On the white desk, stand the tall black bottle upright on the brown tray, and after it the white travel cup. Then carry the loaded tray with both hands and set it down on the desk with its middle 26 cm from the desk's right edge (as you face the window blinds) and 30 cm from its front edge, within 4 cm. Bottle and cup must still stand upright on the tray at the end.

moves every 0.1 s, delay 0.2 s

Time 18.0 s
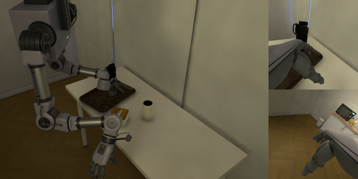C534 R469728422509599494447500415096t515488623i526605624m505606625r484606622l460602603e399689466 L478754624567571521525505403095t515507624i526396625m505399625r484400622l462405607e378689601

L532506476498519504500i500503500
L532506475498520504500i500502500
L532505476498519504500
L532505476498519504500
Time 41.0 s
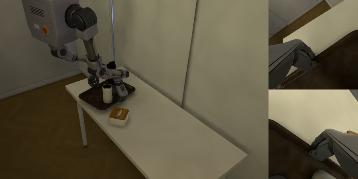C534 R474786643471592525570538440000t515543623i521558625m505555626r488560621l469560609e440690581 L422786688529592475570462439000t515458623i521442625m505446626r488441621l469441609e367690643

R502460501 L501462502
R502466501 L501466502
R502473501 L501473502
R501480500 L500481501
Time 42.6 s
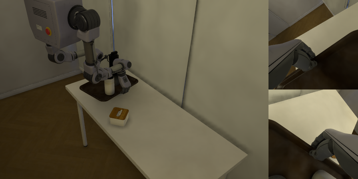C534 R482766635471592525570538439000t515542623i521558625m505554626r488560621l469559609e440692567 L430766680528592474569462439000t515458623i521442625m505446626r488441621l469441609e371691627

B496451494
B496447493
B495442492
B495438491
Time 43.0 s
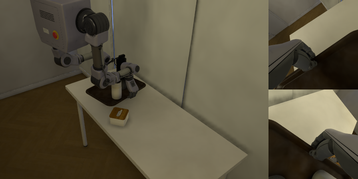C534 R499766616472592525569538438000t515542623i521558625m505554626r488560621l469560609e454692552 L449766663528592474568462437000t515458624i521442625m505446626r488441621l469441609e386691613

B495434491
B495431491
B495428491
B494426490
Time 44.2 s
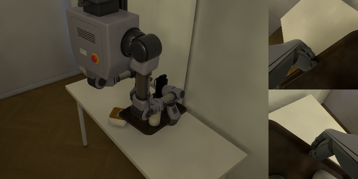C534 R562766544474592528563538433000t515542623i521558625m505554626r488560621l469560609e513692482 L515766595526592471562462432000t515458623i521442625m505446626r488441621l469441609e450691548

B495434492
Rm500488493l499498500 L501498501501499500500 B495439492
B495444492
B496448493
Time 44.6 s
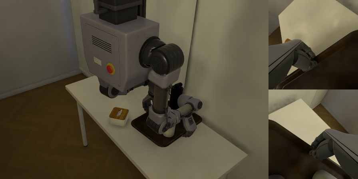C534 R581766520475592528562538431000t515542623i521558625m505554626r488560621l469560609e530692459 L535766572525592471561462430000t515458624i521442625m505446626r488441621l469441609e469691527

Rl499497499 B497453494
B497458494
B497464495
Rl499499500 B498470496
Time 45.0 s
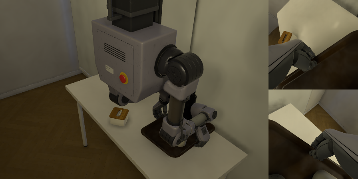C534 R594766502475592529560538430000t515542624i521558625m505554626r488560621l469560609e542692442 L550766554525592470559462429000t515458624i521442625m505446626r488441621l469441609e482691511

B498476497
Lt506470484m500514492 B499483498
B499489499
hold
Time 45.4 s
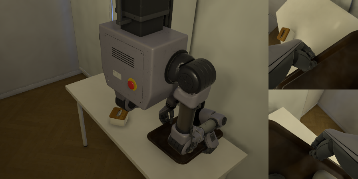C534 R601766493475592529560538429000t515542623i521558625m505554625r488560621l469560609e548692433 L557766545524592470559462429000t515458624i521442625m505446626r488441621l469441609e489691503

hold
hold
Ri498480491r500497499l499498500
hold
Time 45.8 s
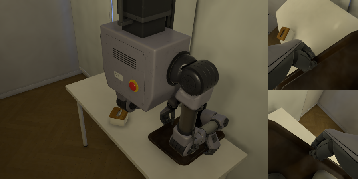C534 R601766492475592529559538429000t515542623i521558625m505554625r488560621l469560609e549692432 L557766545524592470559462429000t515458624i521442625m505446626r488441621l469441609e490691502

hold
Rl499498499
Rt506529485l499497499
Rl499498500
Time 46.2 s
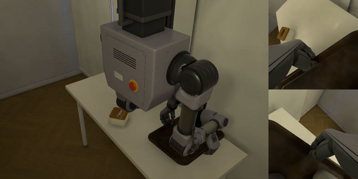C534 R601766492475592529559538429000t515542624i521558625m505554625r488560621l469560609e549692432 L557766545524592470558462429000t515458624i521442625m505446626r488441621l469441609e490691502

Rl499499500
hold
R501500500500500500500l499498500 L500501501500500500500
R500506500l499498500 L500507501
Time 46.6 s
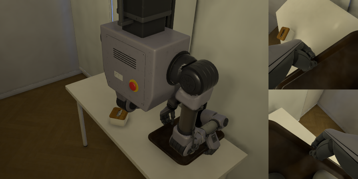C534 R601766492475592529559538429000t515542624i521558625m505554625r488560621l469560609e549692432 L557766545524592470558462429000t515458624i521442625m505446626r488441621l469441609e490691502

R500513500l499498500 L500514501
R500520501l499498500 L499520501
R500524501l499498500 L499524502
R499527502l499498500 L499528502
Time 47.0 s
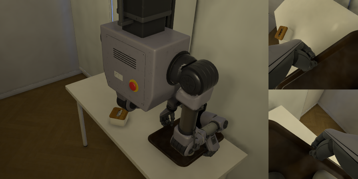C534 R601772492474592529560539430000t516542624i521558625m505554625r488559621l469560609e551691433 L557772545524592469558461428000t515458624i521442625m505446626r488441621l469441609e491691504

R499528501t505529485l499497499 L499529502
R500528501l499497499 L499528501
R500525501l499498500 L500525501
R500520501l499499500 L500520501
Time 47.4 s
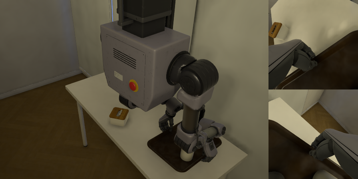C534 R600784492474592529560539430000t515542624i521558625m505554625r488559621l469559609e556691436 L556785545524592469558461428000t515458624i521442625m505446626r488442621l469441609e494690510

R500515500l499499500 L500515501
R501510500m500488493l499498500 L500510501
R501506500l499498500 L500507501
R501505500l499498500 L501505501
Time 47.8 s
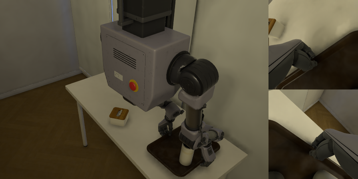C534 R600792492474592529559539430000t515542624i521558625m505554625r488559621l469560609e561689440 L556792545524592469558461428000t515458624i521442625m505446626r488442621l469441609e498689514

R501503500l499497499 L500504501
Rl499497499 Lt505470484i499516493r500505498l501502500
R501499500l499497499
Rl499499500 L500499501501499501500
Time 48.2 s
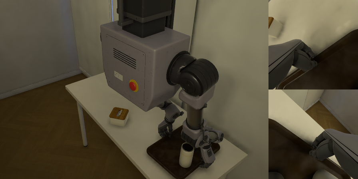C534 R600794492475592530560539430000t515542624i521557625m505554625r488560621l469559609e562689441 L556794545525592470558461428000t515458624i521443625m505446626r488441621l469441609e500688516

Rl499499500
Rl499499500 Li499515494l501503499
R501500501t503515494i499490497m500493497r500498500l499499500 L501500500t502484493i499508497m500507496r500503499l500502500
Rt500499500i500499500m500499500r500499500 Lt501500500i500501500m500501500r500501500l500499500
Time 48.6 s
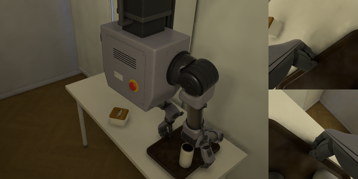C534 R600794492475592530560539430000t515542624i521557625m505554625r488560621l469560609e562689441 L556794545524592470558461428000t515458624i521443625m505446626r488441621l469441609e500688516

Ri500501500m500501500r500501500l500500499 Lt500501500i500499500m500499500r500499500
R499500500l500501500 L500500500l500499500
Rt500500499i500500499m500501499r500501499 L500500500500500500500i500499500m500499500r500499500l500499500
Rt500499500i500500499m500501500r500501500l500502500 Lt500501500m500499500r500499500l500498500
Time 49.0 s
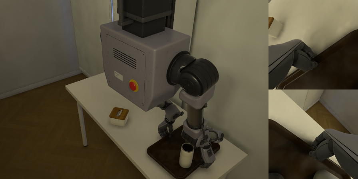C534 R600794493475592529560539429003t515540624i522560626m505556626r488561622l469560608e563689441 L556794545524592470559462429003t515461624i522441625m505445626r488440622l469440609e500688516

Rt500495500i500504500m500505500r500505500l499504500 Lt500505500i500495500m500495500r500495500l499496500
Rt500489500i501509500m500510499r499507500l499506500 Lt500511500i501490500m500489499r499494499l499495500
Rt500486500i501513500m500511499r499511500l498511501 Lt500514500i501487500m500488499r499490500l498491500
Rt500487501i501513500m500511500r499511500l497512501 Lt500513500i501486500m500488499r499489500l498489500
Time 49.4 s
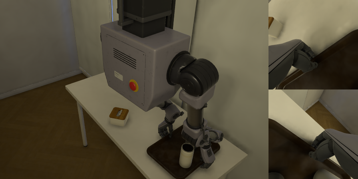C534 R600794493475592529559538429012t515535624i522563625m505561625r488565622l468565609e563689442 L556794545524592470558461429012t515465624i522437625m505440626r488436622l468436609e500688516

Ri501512501l498509500 Li501486501
Ri501511501r500503500l499503500 Li501487501m500495500r500497500l499496500
Rt500498500i501511501m500503500r500499500l500499500 Li501487501r500501500l500500501
Ri501511501r500498500 Li501487501r500502500l500501500
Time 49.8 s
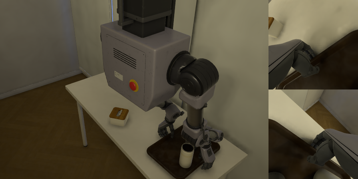C534 R600794493475592529559538429033t515523625i523570624m505570625r487576622l466576609e562689441 L557794545524592470558462429034t515478624i523429624m505429625r487425622l466426609e500688516

R500498497i501511501r500497500l501498500 L497499500i501486501m500498500r500502500
R501492495i501512502m500502501l500498500 L496492502m500498501
R503484494m500500501r500498500 L494484503i501488501m500500501
R504476495i500498500m500499500 L495476505i500500501m500501500
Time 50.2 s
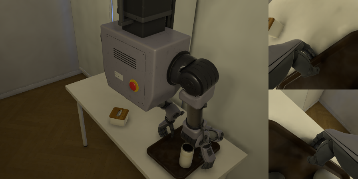C534 R601792492475592529560538429040t515522624i524581625m505573625r487573622l466574610e561689440 L556792546524592470558462428041t515478624i524418625m505427625r487428622l466427609e498689514

R506469489498500498500i499492500 L490470508502500502500i499508500
R507466477495500496500i499490500 L479466511505500505500i499511500
R507465468492500494500i499493500 L470465513508500507500i499509499
R508466465491500493500 L467466514509500507500i499506500
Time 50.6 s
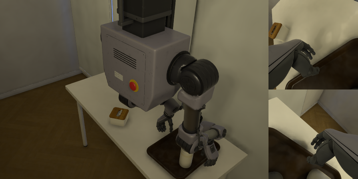C534 R603780487478594526560534428037t515522624i523576626m505572625r487572622l466573610e553691432 L551780549521594473560466427039t515478624i523422626m505428625r487428622l466427609e489691508

R507470469491500493500 L471470513508500507500
R506478476493500494500 L478478510506500505500i500502500
R504487485 L487487507504500503500
R502495494498500499500 L494495503502500502500
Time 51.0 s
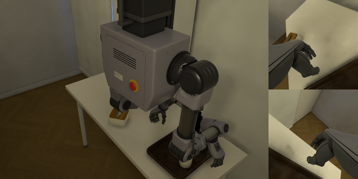C534 R606768474487598515563520425035t515522624i523572626m505572625r487572622l466573610e546692423 L539768555513598484562479424036t515478624i523428625m505428625r487428622l466427609e480692502

hold
L500500500
hold
hold
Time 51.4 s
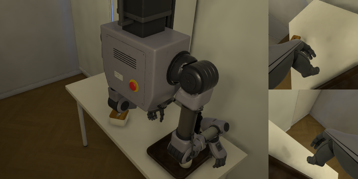C534 R607767472488598514563518425035t515522624i523572626m505572625r487572622l466573610e546692423 L538767555511598486562482424036t515478624i523428625m505428625r487428622l466427609e479692502

hold
hold
hold
hold
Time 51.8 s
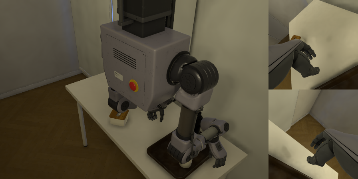C534 R607767472488598514563518425035t515522624i523572626m505572625r487572622l466573610e546692423 L537767555511598485562482424036t515478624i523428625m505428625r487428622l466427609e479692502

hold
hold
hold
hold
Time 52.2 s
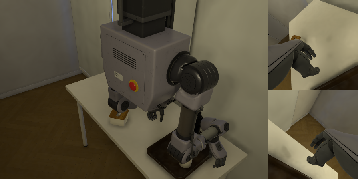C534 R607767472488598514563518425035t515522624i523572626m505572625r487572622l466573610e546692423 L537767555511598485562482424036t515478624i523428625m505428625r487428622l466427609e479692502

done
